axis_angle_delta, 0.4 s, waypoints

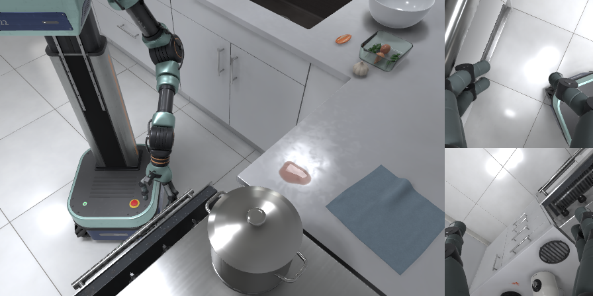R 629 6 1281, 0 0 -100, 0 100 0, 126, tips 0 -75 146, 12 74 147, -12 74 147. L 405 320 714, 41 -14 -90, -42 -91 -5, 71, tips 0 45 145, 12 -42 147, -12 -44 147. Camera 1036 538 1780, -63 0 -78, 0 100 0

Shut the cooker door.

right position: 0.0 0.2 0.1; rotation: -0.51 0.86 0.10 0.1
left position: 5.6 5.9 1.2; rotation: 0.89 -0.45 -0.05 6.1; gripper: 7.8; thumb: 0.0 0.0 0.0; index: 0.0 -1.5 -0.2; middle: 0.0 0.0 0.0
